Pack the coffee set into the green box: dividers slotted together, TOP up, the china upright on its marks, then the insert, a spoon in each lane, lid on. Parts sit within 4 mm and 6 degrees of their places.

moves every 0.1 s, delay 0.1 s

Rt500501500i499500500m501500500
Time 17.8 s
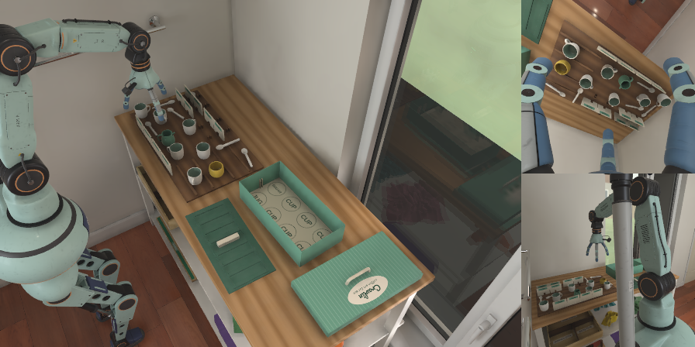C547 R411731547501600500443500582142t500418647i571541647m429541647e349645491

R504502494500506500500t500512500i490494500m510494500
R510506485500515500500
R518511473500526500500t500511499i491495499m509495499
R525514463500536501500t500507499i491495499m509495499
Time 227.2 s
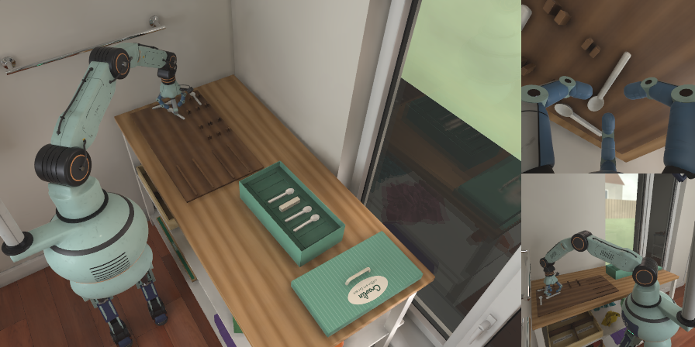C547 R409805633501600500434501425043t500470633i526515632m474515633e381701561

hold
hold
hold
hold
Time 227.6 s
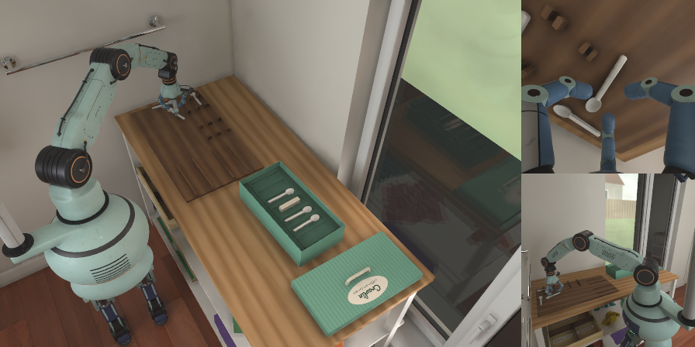C547 R410805632501600501434501425043t500470633i526515632m474515633e382701561

hold
R499508500t500506500i496498500m504497500
R499516500500499500500
R499518500i496498500m504497500
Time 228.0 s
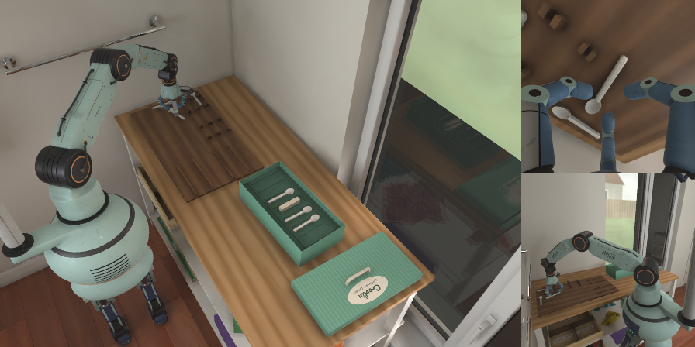C547 R410807632501600501434501425039t500473633i524514632m475514633e382701561

R500514500t500503500i496498500m504498500
R500508500t500503500i496498500m504498500
Ri496498500m504498500
Rt500503500i496497500m504498500
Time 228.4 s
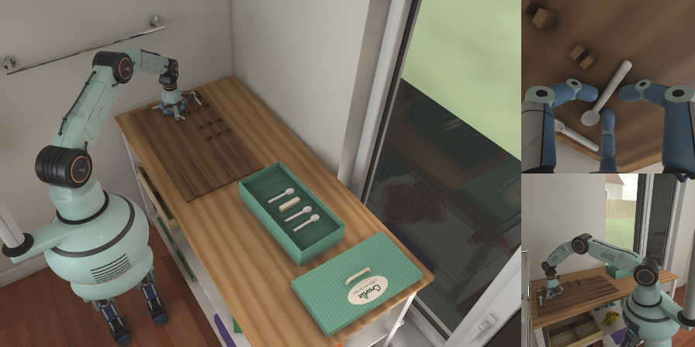C547 R410812632501600500434501424029t500478633i520512632m480511633e382705562

Rt500503500i496497500m504498500
Rt500504500i496497500m504498500
Rt500504500i496498500m504497500
Rt500504500i496498500m504497500
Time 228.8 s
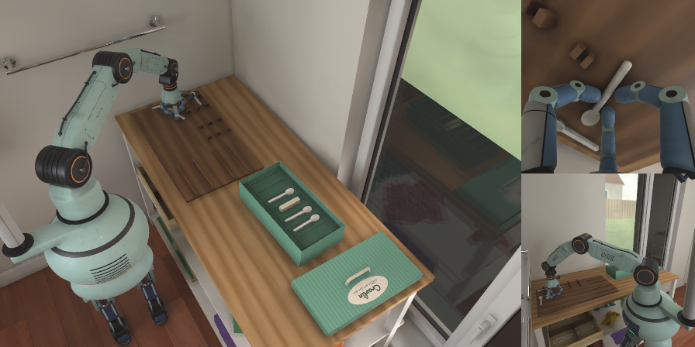C547 R410812632501600501434501424020t500482633i515509633m484509633e382705562

Rt500504500i496498500m504497500
Rt500504500i496498500m505498500
Rt500499500i496497500m505498500
Rt500499499i496497500m505497499
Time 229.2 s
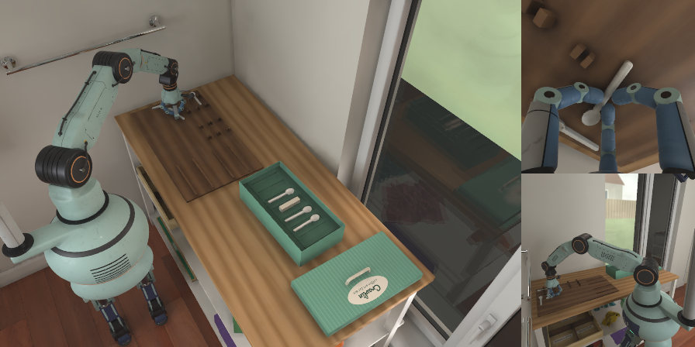C547 R410812632501600501434501424011t500485634i511507633m489507633e382705562

Ri495497499m505496499
Ri495497499m505497499
Ri495497500m505497500
Rt500502499i499499499m501499499
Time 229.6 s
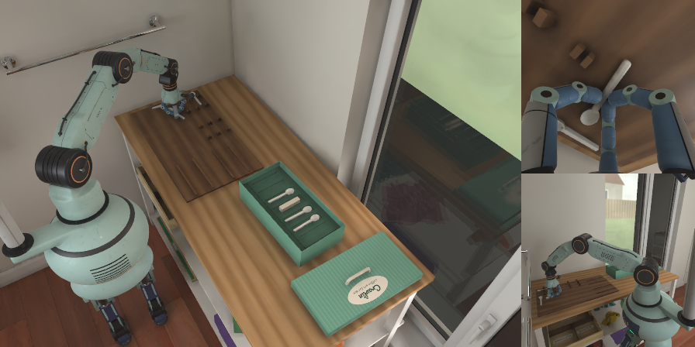C547 R409812632501600501434501424006t500483633i507505633m493505633e382705562

R500499500t500505498i496498496m504497496
R500494501t500507496i494496493m506496493
R500487501i493496494m507495494
R500481500t500507496i493495495m507495494
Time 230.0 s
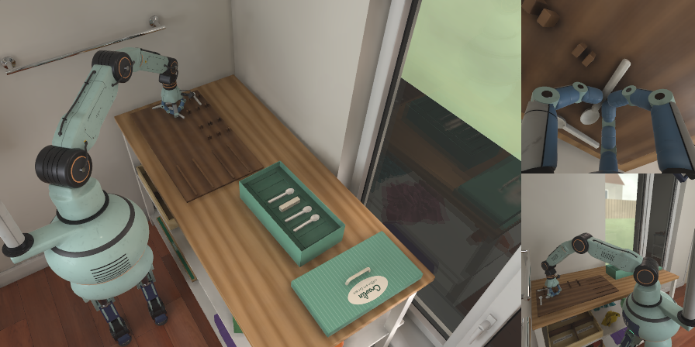C547 R409810632501600501434501424005t500484633i506505632m494505632e382705562

R500480500
R500487500
hold
hold
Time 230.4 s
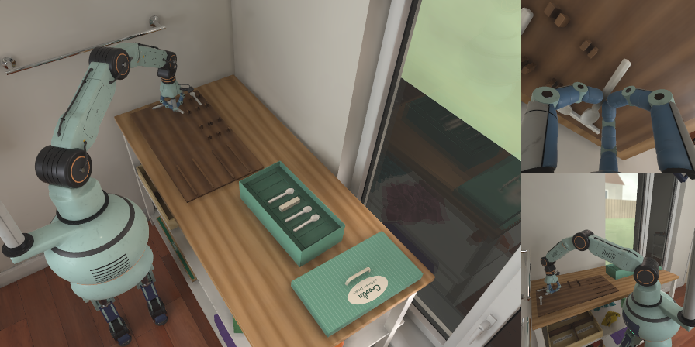C547 R409804632501600501434501425004t500484633i506505632m494505632e381700561

R510498489500505500500
R521495477500511500500
R529493467500515500500
R534493461500518500500
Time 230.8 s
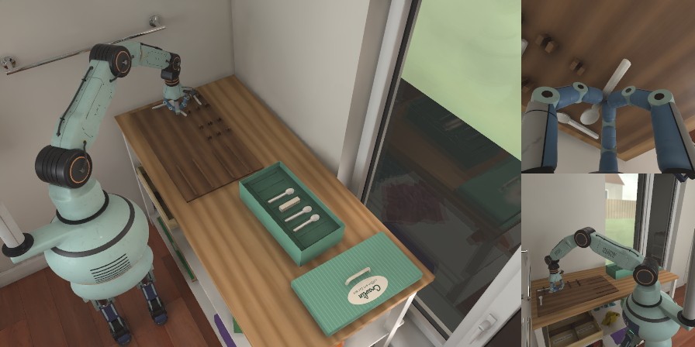C547 R415803626501600501427501432004t500484633i506505632m494505632e383696558

R537492458500519500500
R538492458499519500500
R537492459499520500500
R537492459499520500500
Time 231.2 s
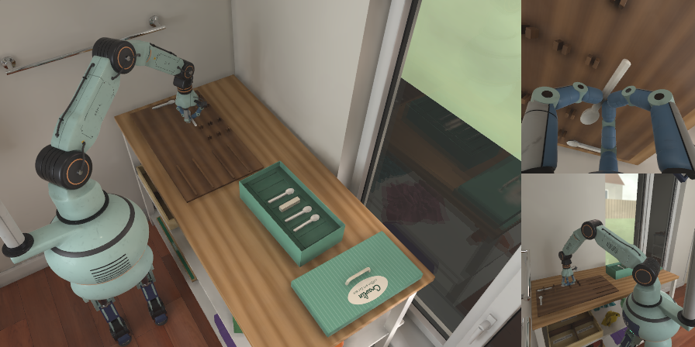C547 R432799607501600501410501456004t500484633i506505632m494505632e391686550

R537492458499519500500
R538493458499519500500
R538492458500520499500
R537492458499520499500
